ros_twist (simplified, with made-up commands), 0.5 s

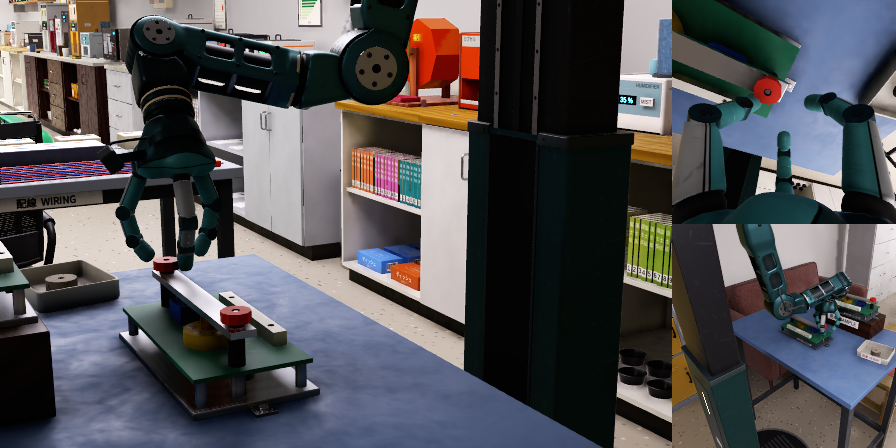R 408 0 936, 0 0 -100, -4 -100 0, 57, tips 0 -38 153, 31 18 152, -31 18 152. Base. Camera 681 1061 1202, -40 -89 -21, -91 41 -1

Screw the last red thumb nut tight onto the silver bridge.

twist: {linear: {x: 0.019, y: 0.016, z: 0.001}, angular: {x: 0.00, y: 0.00, z: 0.00}}
gripper: {position: 0.057}
thumb: {thumb_x: 0.000, thumb_y: 0.002, thumb_z: 0.001}
index: {index_x: 0.000, index_y: 0.000, index_z: 0.000}
middle: {middle_x: 0.000, middle_y: 0.000, middle_z: 0.000}
cmd_vel: {linear: {x: 0.000, y: 0.000}, angular: {z: 0.000}}
